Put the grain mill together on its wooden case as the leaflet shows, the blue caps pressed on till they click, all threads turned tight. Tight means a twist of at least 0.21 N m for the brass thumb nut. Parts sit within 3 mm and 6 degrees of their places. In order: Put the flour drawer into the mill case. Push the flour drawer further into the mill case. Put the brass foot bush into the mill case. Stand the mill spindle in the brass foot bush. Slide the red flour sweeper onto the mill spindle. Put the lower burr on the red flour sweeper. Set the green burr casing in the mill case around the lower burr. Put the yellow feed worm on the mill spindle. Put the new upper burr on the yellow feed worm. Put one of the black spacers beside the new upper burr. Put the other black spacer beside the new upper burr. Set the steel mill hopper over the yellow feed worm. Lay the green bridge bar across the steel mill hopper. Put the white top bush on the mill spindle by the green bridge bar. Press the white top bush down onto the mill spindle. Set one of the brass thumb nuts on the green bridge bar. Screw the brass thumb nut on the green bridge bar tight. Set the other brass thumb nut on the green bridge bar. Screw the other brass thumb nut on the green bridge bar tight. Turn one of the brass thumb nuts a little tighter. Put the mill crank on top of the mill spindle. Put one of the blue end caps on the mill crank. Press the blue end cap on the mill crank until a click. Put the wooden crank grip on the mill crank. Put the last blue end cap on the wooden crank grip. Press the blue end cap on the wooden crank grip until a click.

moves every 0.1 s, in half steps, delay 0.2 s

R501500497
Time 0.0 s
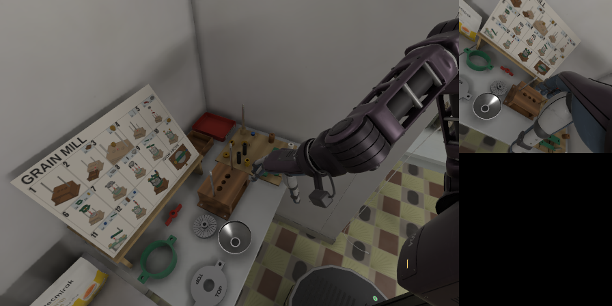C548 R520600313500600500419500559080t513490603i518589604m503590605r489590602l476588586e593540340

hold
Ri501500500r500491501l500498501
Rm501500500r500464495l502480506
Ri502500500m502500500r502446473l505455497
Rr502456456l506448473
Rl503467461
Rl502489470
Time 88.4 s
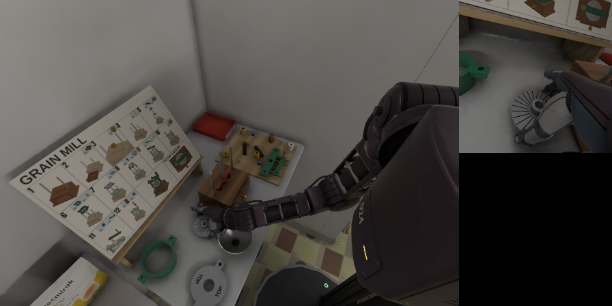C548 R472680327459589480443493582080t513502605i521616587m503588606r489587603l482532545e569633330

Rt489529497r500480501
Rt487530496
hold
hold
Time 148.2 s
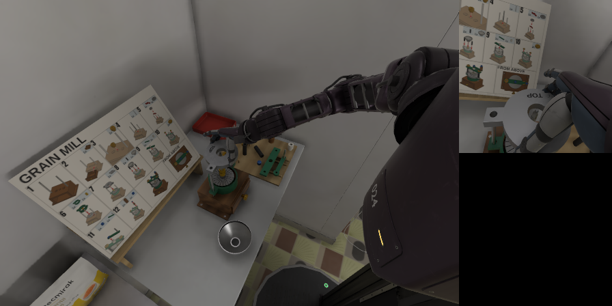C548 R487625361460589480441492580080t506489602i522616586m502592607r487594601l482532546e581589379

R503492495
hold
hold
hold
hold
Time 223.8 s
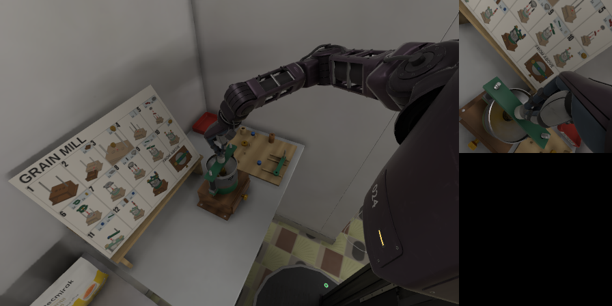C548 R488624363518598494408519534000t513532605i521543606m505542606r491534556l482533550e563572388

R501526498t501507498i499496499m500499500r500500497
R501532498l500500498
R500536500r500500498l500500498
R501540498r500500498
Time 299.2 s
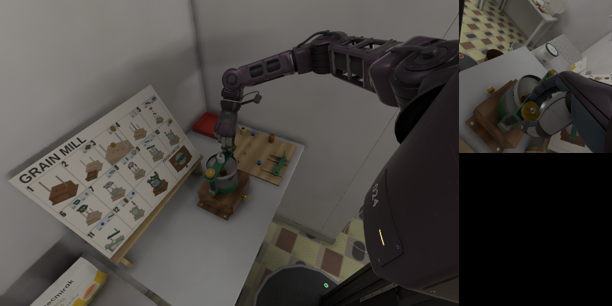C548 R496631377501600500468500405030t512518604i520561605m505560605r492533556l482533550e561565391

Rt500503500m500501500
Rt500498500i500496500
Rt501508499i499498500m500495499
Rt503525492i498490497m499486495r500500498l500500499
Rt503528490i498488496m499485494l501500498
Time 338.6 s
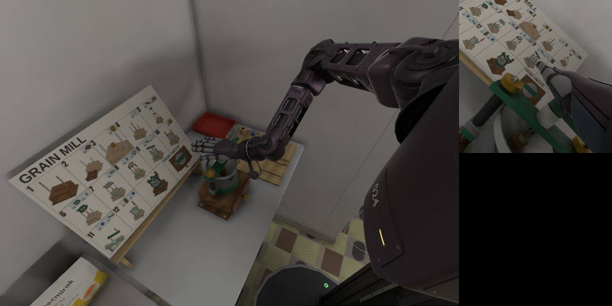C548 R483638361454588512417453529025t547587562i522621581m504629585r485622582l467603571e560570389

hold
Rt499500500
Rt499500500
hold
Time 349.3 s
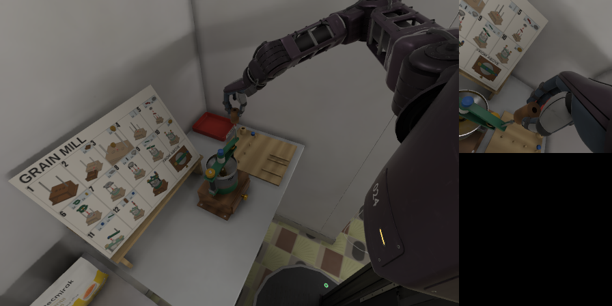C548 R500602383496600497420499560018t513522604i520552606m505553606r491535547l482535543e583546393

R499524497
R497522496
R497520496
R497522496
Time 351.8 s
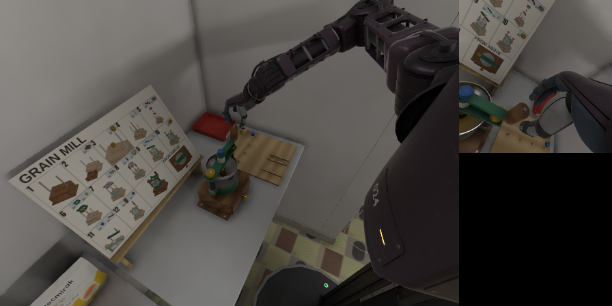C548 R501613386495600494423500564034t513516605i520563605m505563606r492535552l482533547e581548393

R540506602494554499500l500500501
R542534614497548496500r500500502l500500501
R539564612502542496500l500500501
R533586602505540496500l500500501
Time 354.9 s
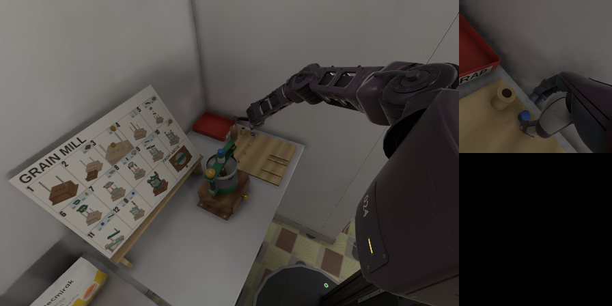C548 R520674442494600505525496597034t513516605i520563605m505563606r492533556l482533550e554583385

R502510496
R503520495
R500524496
R500518496
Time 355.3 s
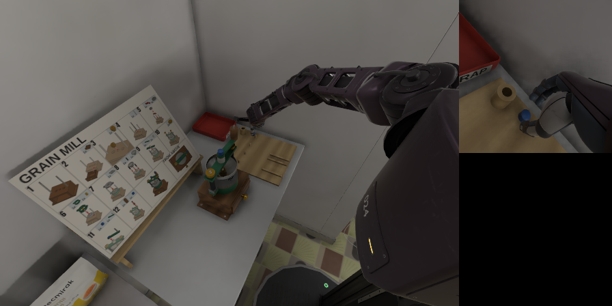C548 R520675441494600505525497597034t513516605i520563605m505563606r492533556l482533550e554584385

R499510497
hold
hold
R502498496
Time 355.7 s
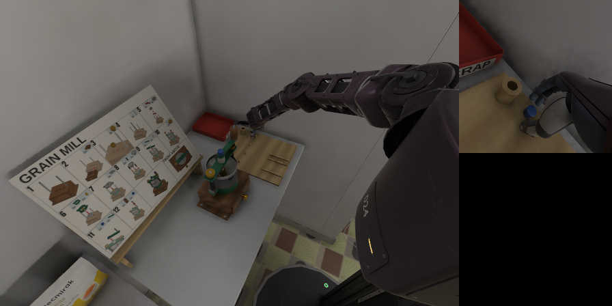C548 R520679441494600505525497597034t513516605i520563605m505563606r492533556l482533550e552588382

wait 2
R501498498500502500500t500506500i500495500m500494500
hold
Ri500494500m500494500
Rt500505500i500494500m500494500
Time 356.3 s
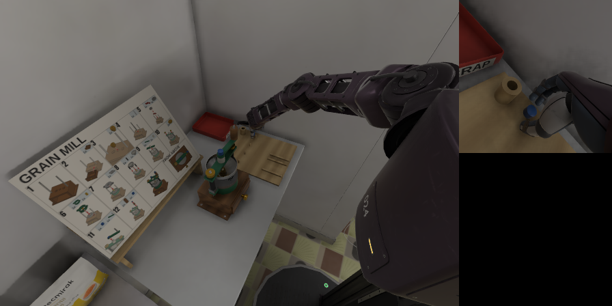C548 R520679441494600505525497597032t513517605i520562605m505562606r492533556l482533550e551588382

Rt500505500i500494500m500494500
Ri500494500m500494500
Rt500505500i500494500m500494500
Rt500503500i500494500m500494500
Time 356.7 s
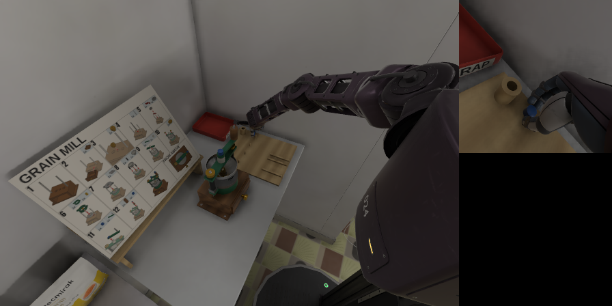C548 R520679441494600505526497597017t513524605i520554606m505553606r492533556l482533550e551588382

Ri500498499m500498499
Rt500508498i499497499m500497498r500500499
Rt501513496i499496498m500495497r500500497l500500498
Rt501514495i499495498
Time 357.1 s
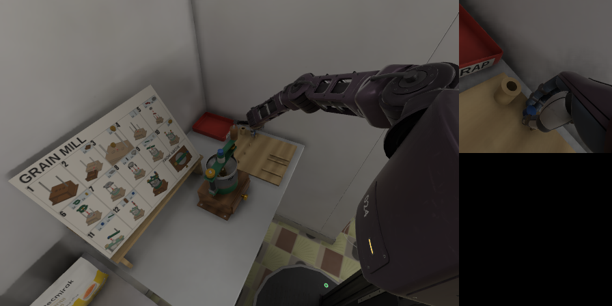C548 R520679441494600505526497597012t513524605i521550606m505549607r492533556l482533550e551588382

R502488496i499494498m499494497
R500472496500498500500t501513496i498492498m499492497r500500498l501500498
R499446490502492501500r500500498
R495420479503482504500r500500498l500500498
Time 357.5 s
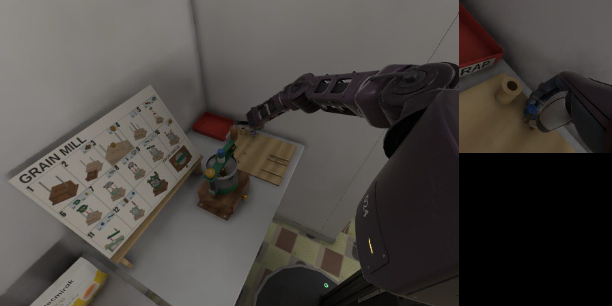C548 R520679441494600505526497597010t513527604i521550605m506550606r492533554l482533548e552588382

R492396468503474504500
R488384459502466505500r500500498l500500498
R484378450500462504500
R481376444500460504500
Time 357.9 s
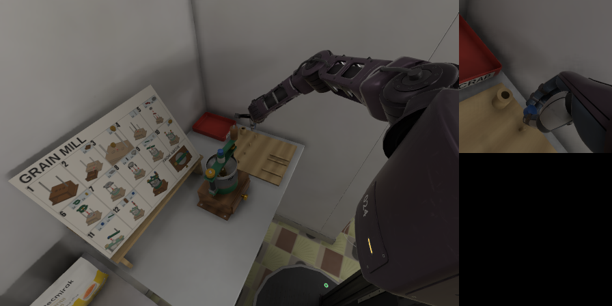C548 R519665438493600506516495599010t513527605i520549606m505549606r492533551l482533546e562574390

R477380437499460502500m500494497r500501498l500501499
R474384435499460502500
R472388430498460499500
R469390424496458498500
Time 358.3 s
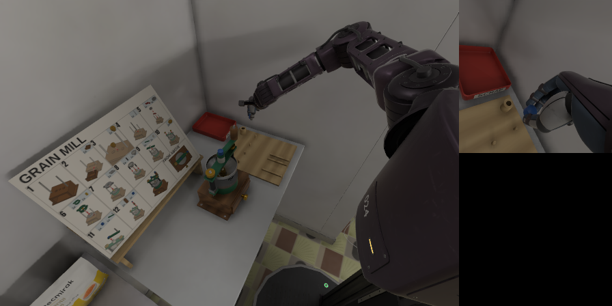C548 R516641428489599504490495599010t513526605i520549606m505549606r492533549l482533544e579560393

R467398418495458497500r499501499l500501499
R466402413495456497500
R462412406496454495500
R460418398498450495500
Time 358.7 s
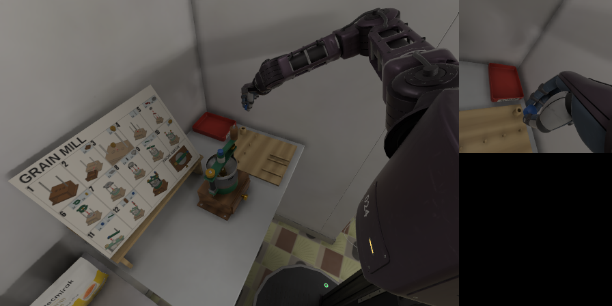C548 R510620414489599500463496593010t513526605i520549606m505549606r492534548l482534544e588554392

R459442395500448496500
R461472396504448497500r500501499
R467506415504456500500
R480530446504470502500
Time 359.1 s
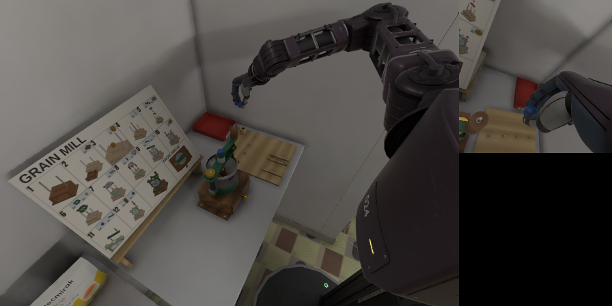C548 R503604395493600496436498577010t513526605i520549606m505549606r491535548l482535543e588552392

R490534472500484500500
R498520487
hold
hold
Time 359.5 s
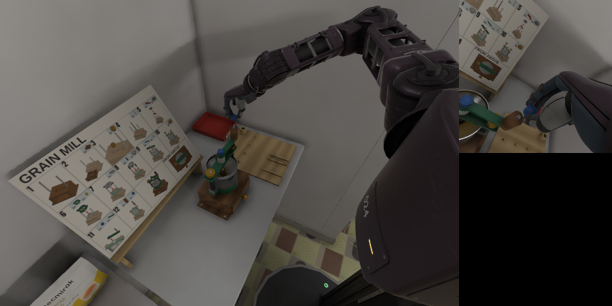C548 R499608383493600497420497560010t513526605i520549606m505549606r491536547l482535543e584554393

hold
R500504500496500503500
R501508503494500503500
R501518503492500502500
R500524500495500502500
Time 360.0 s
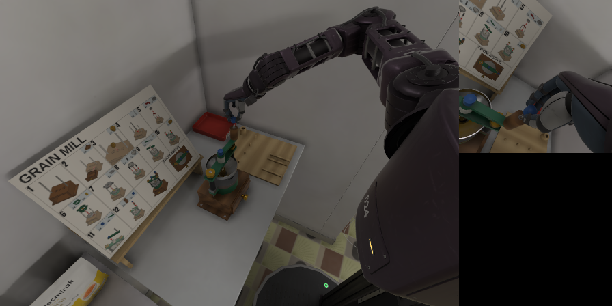C548 R499608383493600496420497560010t513526605i520549606m505549606r491536547l482535543e584554393

R499524497
R497518496
R499508497
R499502497
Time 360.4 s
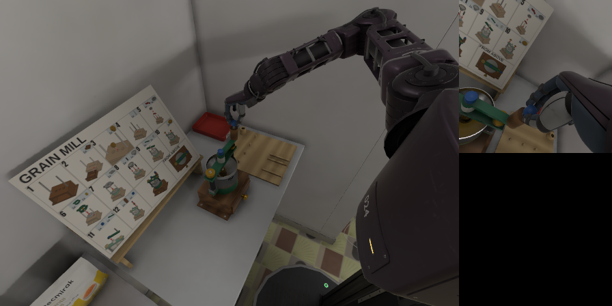C548 R499613383492599492420498560010t513526605i520549606m505549606r491536547l482535543e585554393

hold
hold
R499504497
R499506497
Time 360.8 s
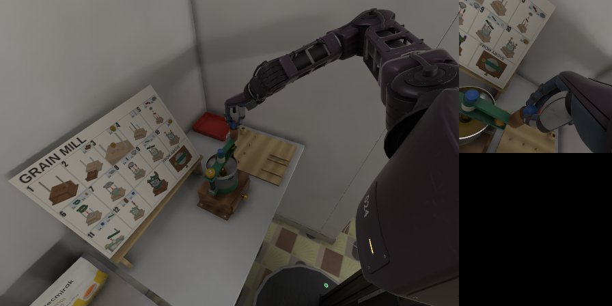C548 R499614383492599492420498560010t513526605i520549606m505549606r491536547l482535543e584555393

hold
R499502497
hold
hold
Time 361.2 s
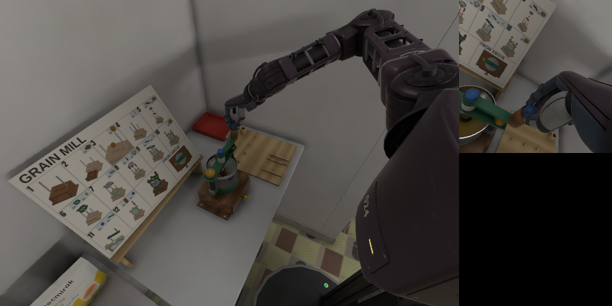C548 R499615383492599492420498560010t513526605i520549606m505549606r491536547l482535543e584555393

hold
hold
R499502497
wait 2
Rt500507499i499496499m500497499
R499504497t500499500i500500501m500499500
Rt500498500i500502500m500502500
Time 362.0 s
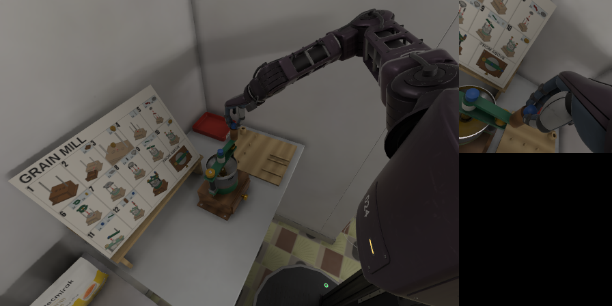C548 R499615383492599492420498560010t513526605i520549606m505549606r491536547l482535543e584555393

R499502497t500496500i500504500m500504500
Rt500494500i500510499m500510500r500500501l500500501
R498494499i500509499r500497503l500500503
R498482499501498503500t500499499i500505499m500505499r500499505l500499503
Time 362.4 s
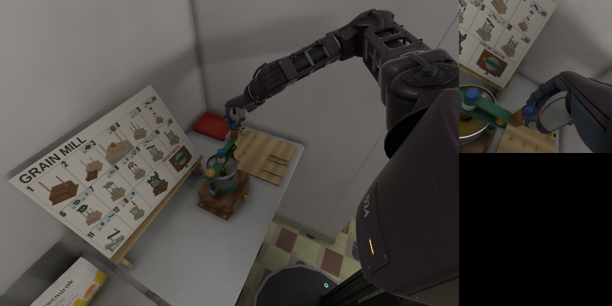C548 R499615383492599492420498560016t513523605i520552606m505552606r491536547l482535543e584555393

R496470498504496509500i500501500m500501500r500499503l501498505
R493472496509490516500i500499500r500500502l500499503
R489480494514484524500r500500502
R489488494516480529500l500500501
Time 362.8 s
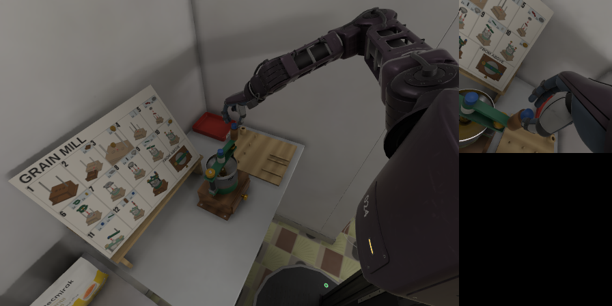C548 R498611383488599493419494558025t513521604i520559605m505558605r491534551l482533547e585554393

R487490495518480530500r500500502
R487490495518480530500r500500502l501500501
R487490495516480529500
R491492495513484526500r500500502
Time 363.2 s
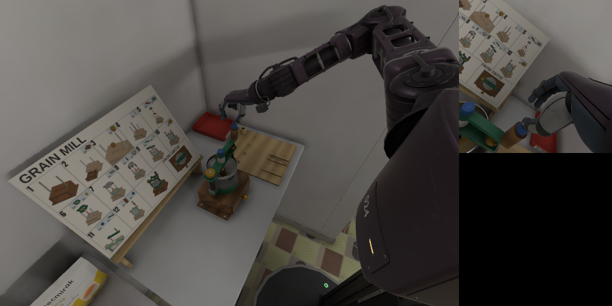C548 R495609383470595501415472546024t513521604i520558605m505558606r492534553l482533549e589553392

R493494496510488519500l500499501
R496498495506492510500
hold
R497500496502500501500
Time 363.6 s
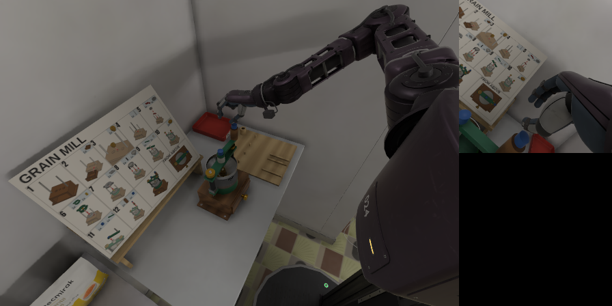C548 R493607382455589505417456534024t513521604i520558605m505558606r492534555l482533550e591552391

hold
R499498497
Rt504502501i500503501
Rt523512499i501519500m500510502r500500504l501500501
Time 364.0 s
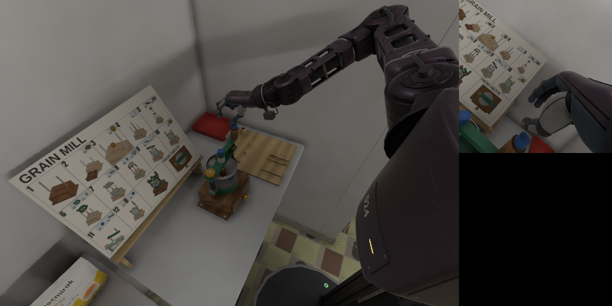C548 R493607382454589506417455533024t513521604i520558605m505558606r492534556l482533550e591553391

Rt539528488i502541492m500535501r499506527l500500512
Rt539543474i502550483m499558489r495540545l493519534
Rt519550464i501540480m498555481r494577529l484553531
Rt497542468i500523483m498537478r495578502l483568508
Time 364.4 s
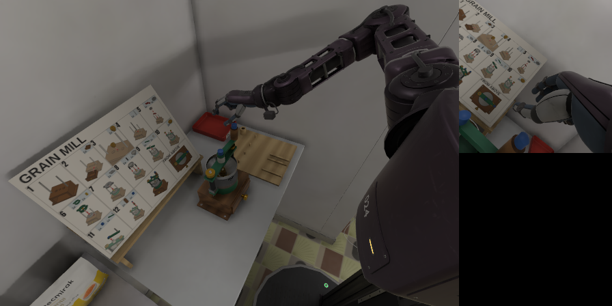C548 R493607382454589506417455533033t543537600i521586603m505580609r491534572l482532557e592552391

Rt488526479i500510490r498548485l488550490
Rt492509493i500506494l497522488
Rt494503499r500508492l501507493
R499512497t497501501i500501499l501504496
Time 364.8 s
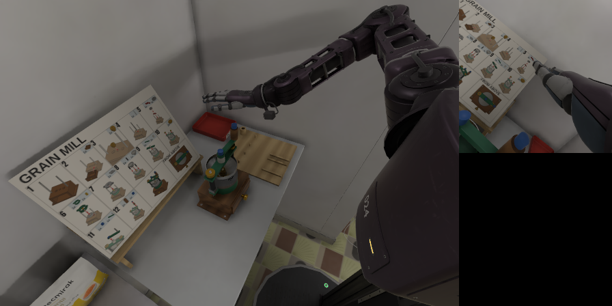C548 R493607382454589506417455533025t550585563i522618583m504628586r486615588l465598576e592552391

R498534495
R498558492
R499572490t500501499
R499574490
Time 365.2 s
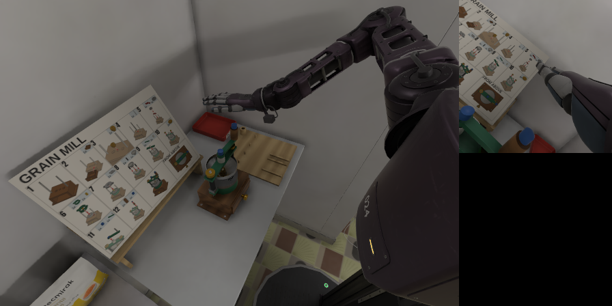C548 R493611382454589506417455533025t547587563i522620582m503629586r485621582l466603571e590553392

R499568490t501500499
R500554491t499500500
R501536494
R500524496
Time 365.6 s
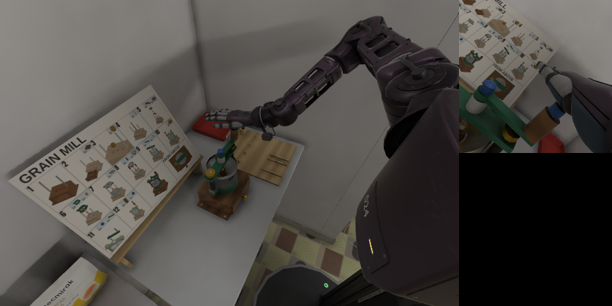C548 R493625380454589506417455533024t547587562i522620582m503629586r485621582l466603571e584559393

R499518497
R500516496
R497516496
hold
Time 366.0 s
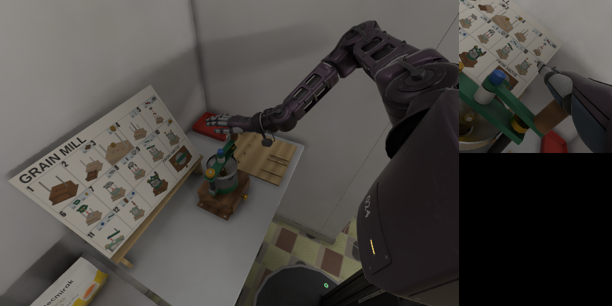C548 R493629380454588506417454533024t546587562i522620582m503629586r485621582l466603571e582561393

hold
hold
R496518495
R496520495
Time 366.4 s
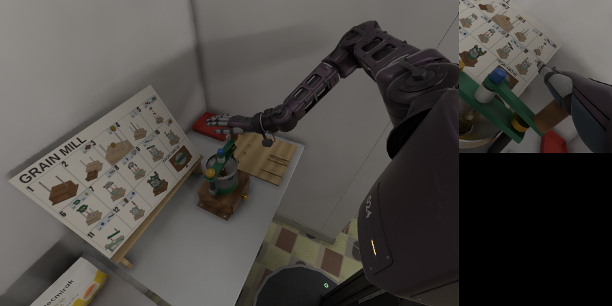C548 R493629380454589506417455533024t546587562i522620582m503629586r485621582l466603571e582561393

R496522495
hold
hold
R496508495
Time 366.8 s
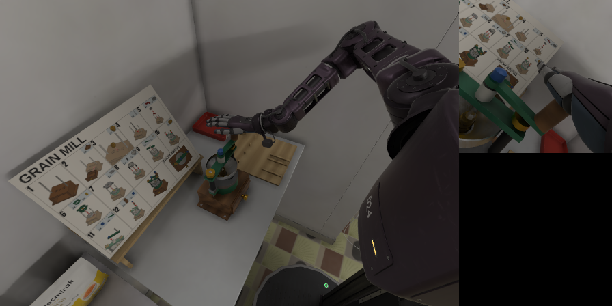C548 R493629380454589507417454533024t546587562i522620582m503629586r485621582l466603571e581562393

R496496495
R493474496
R500454500
R526440512
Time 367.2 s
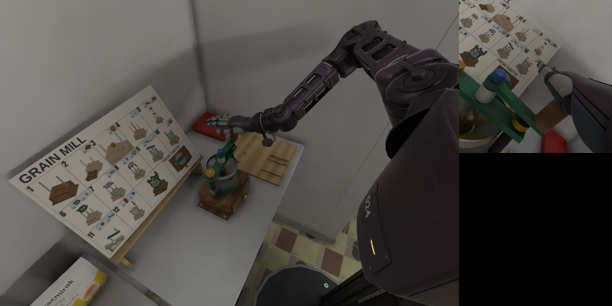C548 R493629379455589506417456533024t546587562i522620582m503629586r485621582l466603571e582561393

R558440527
R584448542e596440475
R593458547
R579472539
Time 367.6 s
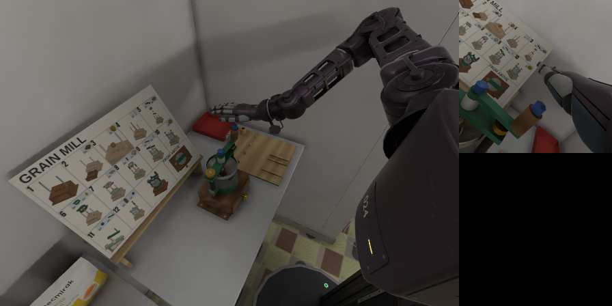C548 R500618383454589506417455533024t546587562i522620582m503629586r485621582l466603571e590554392

R557482529
R528492515
hold
hold
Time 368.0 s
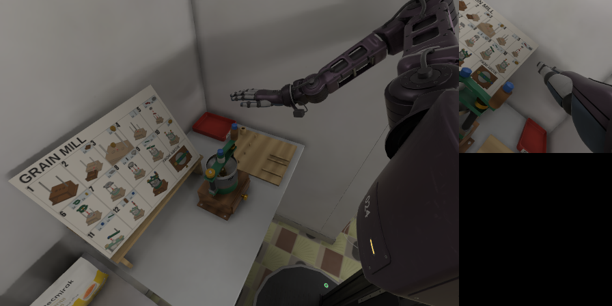C548 R515613391454589506417455533024t546587562i522620582m503629586r485621582l466603571e607545385

R496498498
hold
hold
R499500497
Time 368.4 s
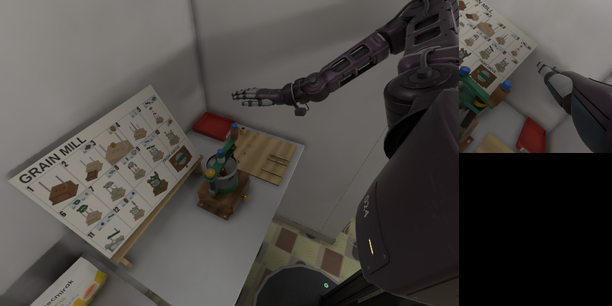C548 R515612391454589506417455533024t546587562i522620582m503629586r485621582l466603571e608545384

hold
hold
hold
hold
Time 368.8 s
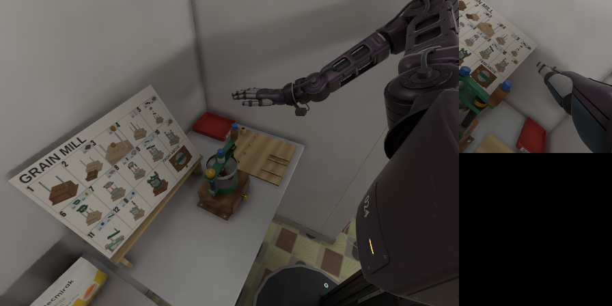C548 R515612391454589506417455533024t546587562i522620582m503629586r485621582l466603571e608545384

hold
hold
hold
hold
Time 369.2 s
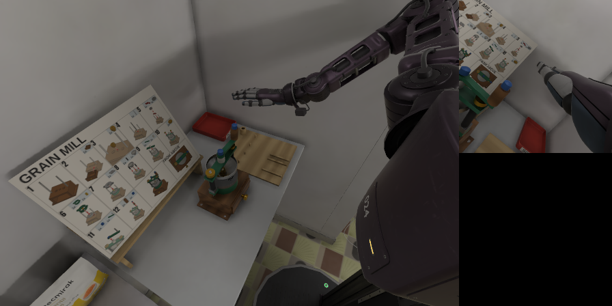C548 R515612391454589506417455533024t546587562i522620582m503629586r485621582l466603571e608545384

done
